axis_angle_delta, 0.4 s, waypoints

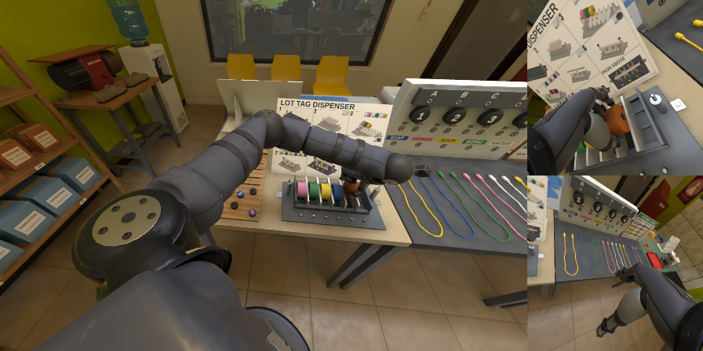R 532 -256 365, 0 0 -100, 100 0 0, 96, tips 15 -12 123, 21 106 124, 4 106 125, -13 107 122, -28 104 102. L 605 130 69, -1 1 -100, -68 -74 0, 32, tips 5 -17 123, 19 -83 126, 7 -45 63, -10 -43 56, -22 -42 51. Base. Head 46 45. Camera 107 58 541, 49 50 -71, 72 -70 0

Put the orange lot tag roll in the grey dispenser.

right position: 0.0 0.0 0.0
left position: 0.0 0.1 -2.6; rotation: -0.20 -0.95 0.25 0.1; gripper: 1.7; thumb: 0.5 -2.0 -0.3; index: 0.0 1.8 -0.2; middle: 0.0 0.1 0.1; ring: 0.0 0.0 0.0; little: 0.1 0.0 0.0
base: 0.0 0.0 0.0
head: -0.1 0.0
